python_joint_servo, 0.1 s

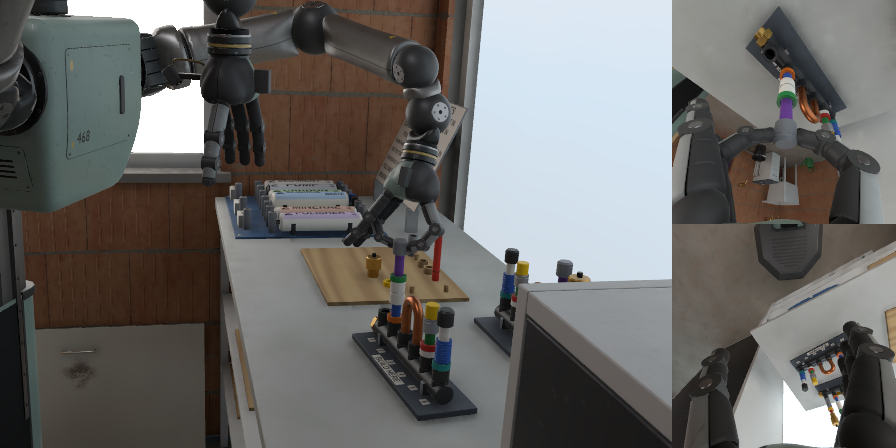R joints 141 25 -103 127 -68 42 105, 361 -66 361, 0 0 -100, 0 100 0, 126, tips 0 -75 145, 23 74 147, 0 74 147, -23 74 147. L joints 108 34 -114 84 -65 33 -52, 582 152 193, -11 -33 -94, 96 -29 -1, 18, tips 0 20 129, 23 -88 141, 0 -16 130, -23 -84 143. Torso joints 802. Base. Camera 711 -1074 573, -18 95 -27, 98 20 4
right.servo_j([2.465, 0.438, -1.796, 2.211, -1.190, 0.740, 1.826])
right.gripper.move(0.126)
right.move_thumb(0.000, -0.075, 0.145)
right.move_index(0.023, 0.074, 0.147)
right.move_middle(0.000, 0.074, 0.147)
right.move_ring(-0.023, 0.074, 0.147)
left.servo_j([1.880, 0.587, -1.994, 1.474, -1.137, 0.573, -0.909])
left.gripper.move(0.018)
left.move_thumb(0.000, 0.020, 0.129)
left.move_index(0.023, -0.088, 0.141)
left.move_middle(0.000, -0.016, 0.130)
left.move_ring(-0.023, -0.084, 0.143)
torso.move(0.802)
base.move(0.000, 0.000, 0.000)

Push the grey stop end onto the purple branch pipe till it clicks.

right.servo_j([2.465, 0.437, -1.796, 2.209, -1.191, 0.741, 1.825])
left.servo_j([1.872, 0.585, -1.996, 1.470, -1.133, 0.570, -0.911])
left.gripper.move(0.004)
left.move_thumb(0.000, 0.004, 0.120)
left.move_index(0.023, -0.089, 0.140)
left.move_middle(0.000, 0.009, 0.114)
left.move_ring(-0.023, -0.088, 0.141)
